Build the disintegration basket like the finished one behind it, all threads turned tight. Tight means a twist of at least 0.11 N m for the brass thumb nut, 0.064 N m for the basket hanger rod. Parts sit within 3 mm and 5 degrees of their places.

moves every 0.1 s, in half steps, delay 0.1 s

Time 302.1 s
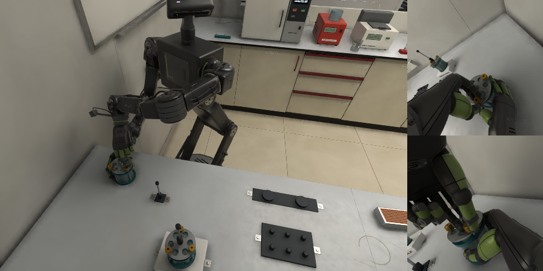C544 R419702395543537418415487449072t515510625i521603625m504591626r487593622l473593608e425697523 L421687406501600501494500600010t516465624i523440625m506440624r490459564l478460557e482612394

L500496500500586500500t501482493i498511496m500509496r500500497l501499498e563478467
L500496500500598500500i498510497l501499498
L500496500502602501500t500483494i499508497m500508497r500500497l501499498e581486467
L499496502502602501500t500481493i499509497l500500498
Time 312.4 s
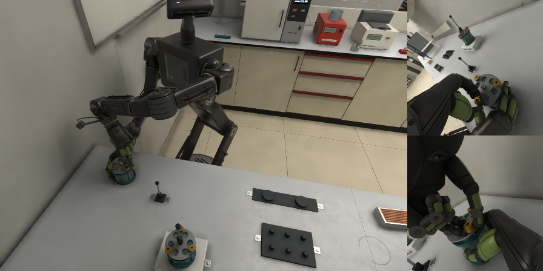C544 R419702395543537418415487449072t515510625i521603625m504591626r487593622l473593608e425697523 L421687405500600500428500569015t515468625i524439626m506437625r490460566l479461560e471616402

Lt500500499i499501500m500505500
Lt501489496i499506498m500504498r500500499l500499499
Lt502480493i498509497m499506496r500500497l500500497
Ll501500497
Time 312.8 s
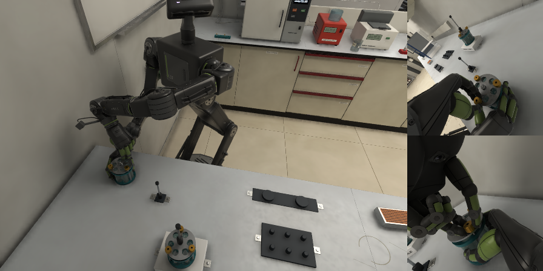C544 R419702395543537418415487449072t515510625i521603625m504591626r487593622l473593608e425697523 L421687405500600500428500569011t515466624i524441625m506440625r490460565l479461559e471616402

Lm500506497r500500497l501500497
Li498509497m500507497r500500497l501499497
hold
Lr500500497l500500498
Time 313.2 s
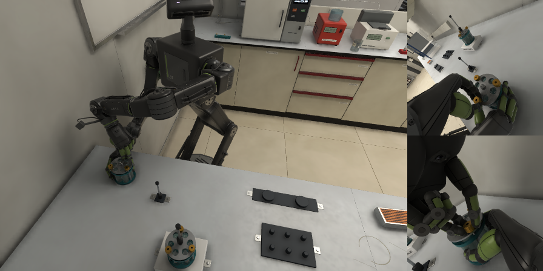C544 R419702395543537418415487449072t515510625i521603625m504591626r487593622l473593608e425698523 L421687406500600500428500569010t515465624i523441625m506439625r491460561l479460555e471616402

Lr500500497l500500498
L502498501500502500500l500500498
L502498501500506500500
L503498500500512500500t501482494r499499498l500499499
L504496501500520500500e507488495
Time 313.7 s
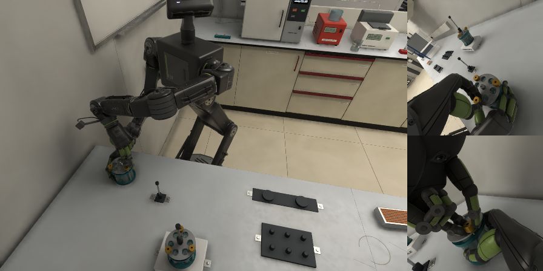C544 R419702395543537418415487449072t515510625i521603625m504591626r487593622l473593608e425698523 L421687406500600500430500572010t515466624i523441625m506440625r491460558l479460553e472616402

L504496501500528500500t500481493l500499499
L502498501500532500500t500478492i498511496m500508497r500498499l500499499
L502498501500532500500t500476490i498513495m500509496
L503498500500526500500t500475490
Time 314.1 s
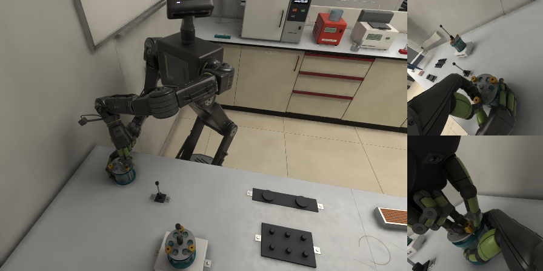C544 R419702395543537418415487450072t515510625i521603625m504591626r487593622l473593608e425698523 L421687406500600501447500585010t516466625i523440626m506440625r490458557l478459551e474613400

L503498500500520500500r500499499
L502498501500518500500t499476490
L502498501499518502500
L502498501499518502500
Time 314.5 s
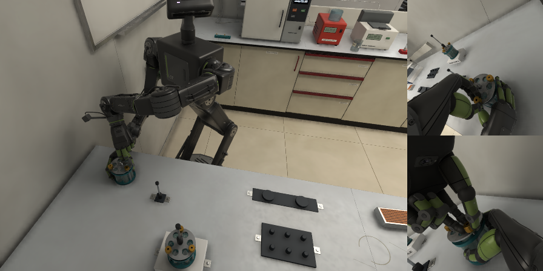C544 R419702395543537418415487449072t515510625i521603625m504591626r487593622l473593608e425698523 L421687406500600501461500592009t516465624i524440626m506441624r490457556l478458551e476612399

L503496500500516500500e505490497
L501496498500512500500
L500498500500508500500
L500498500500508500500
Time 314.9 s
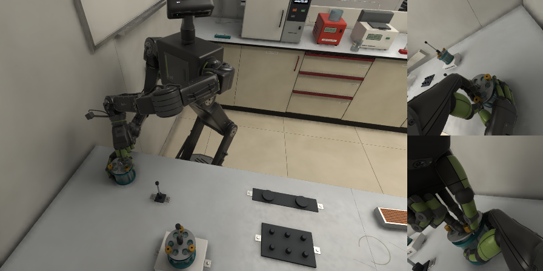C544 R419702395543537418415487449072t515510625i521603625m504591626r487593622l473593608e425697523 L422687406500600500471500596009t517465624i524440626m506442624r490457556l478458551e477611398

L500496500500506500500t497477491m500506497
L500496500499506502500
L500498500500506503500
hold
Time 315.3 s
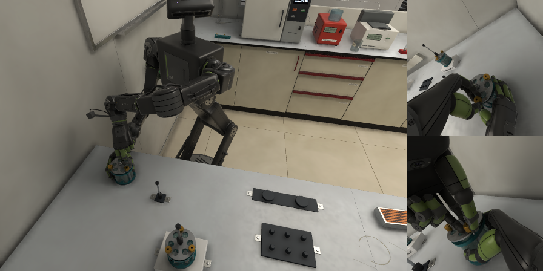C544 R419702395543537418415487449072t515510625i521603625m504591626r487593622l473593608e425697523 L422687406500600500475500597009t517464624i524440626m506442624r490457556l478458551e478610397

hold
L500496500500500500500
Lt497486495i499509497m500504498
Lt499498500i500502500m500501500
Rt499525497 Lt500502500i500498500m500498500
Lt500503500i499496500m500496500
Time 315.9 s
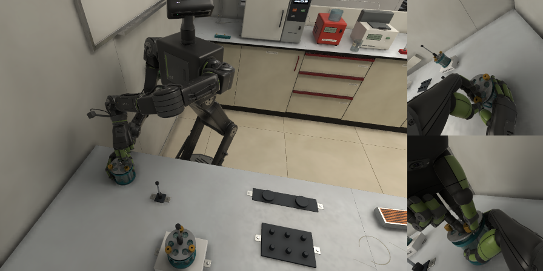C544 R419702395543537418415487449072t515510625i521603625m504591626r487593622l473593608e425697523 L421687406500600501476499597010t517466625i524440626m506441624r490457556l478458551e478610397

L502498501t500506499i500493500m500493500r500501501l500501501
Lt499506499m500492500r500503503l501502503
Li500497500m501496501r500502506l500502506
Lt499502500l500500504
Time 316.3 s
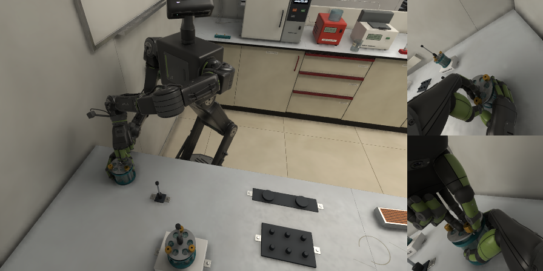C544 R419702395543537418415487449072t515510625i521603625m504591626r487593622l473593608e425697523 L421687405500600500476500597024t516472624i524433626m506434624r490459558l479460553e478610397

Rt501525496i500482503m500491498r500498500 Lr500500506l500501505
Ri500483503r500498500 Lr500501503l500500502
Ri500484503 Lr500500502
Ri500488503m500491499r500497500 Lr500500502l501500502
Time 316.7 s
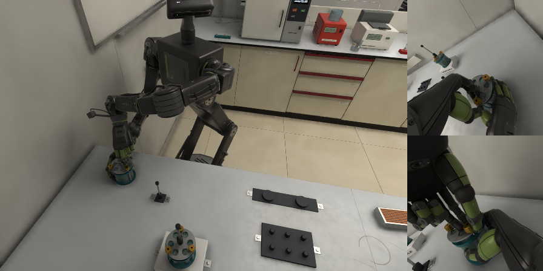C544 R419702395543537418415487449068t515512624i520599626m504590626r487593622l473593608e425697523 L421687406500600501476499597025t516473624i524433626m507434625r490460564l478461558e478610397

Ll501500501
Rt501524497i501486503
Ri501484503
hold
Ri501486503
Ri501488503
Rt500525497
Ri501485503m500491499
hold
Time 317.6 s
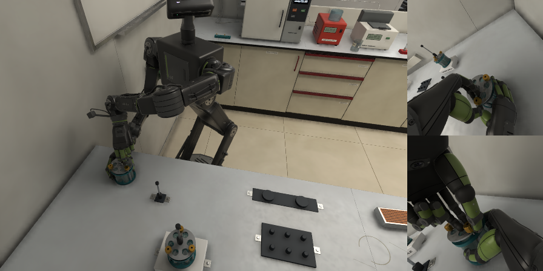C544 R419702395543537418415487449071t516510624i520602625m504590626r488593622l473593608e425697523 L421687406500600501476499597025t516473624i524433626m507434625r490460566l479461559e478610397

Rr501497500
Ri501487503
hold
Rr500497500
Ri501485503
hold
hold
Ri501487503
Ri501488503
hold
Ri501485503
hold
hold
Ri501488503
hold
Rt499525497i501487503
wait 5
L502482501i500499500m500499500
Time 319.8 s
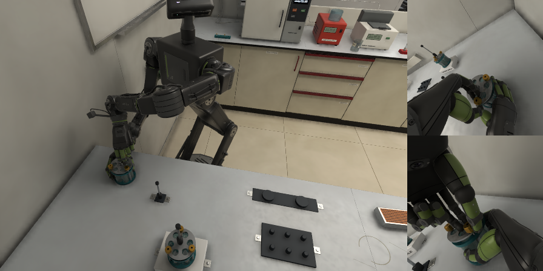C544 R419702395543537418415487449071t515510624i521602625m504590626r487593622l473593608e425697523 L421687406500600501476499597025t516473624i524433626m507434625r490460566l479461559e478610397

L503464500
L504450498500504500500
Rt500525497 L511448494500510500500
L529462475500526500500e549466477
